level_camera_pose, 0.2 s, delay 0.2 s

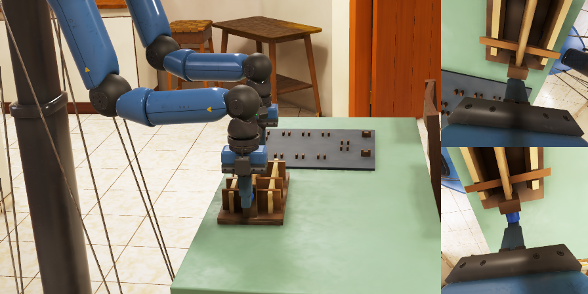R 20 628 1378, -1 100 -1, 99 1 -15, 0. L 70 631 1697, 0 100 1, -99 0 14, 0. Base. Camera 705, -2 34 94, 100 6 0
R505657595499600499599501485000 L517658674500600501401500514000 B500500500

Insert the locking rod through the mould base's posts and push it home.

R505657595499600501599501486000 L517658673500600500401500514000
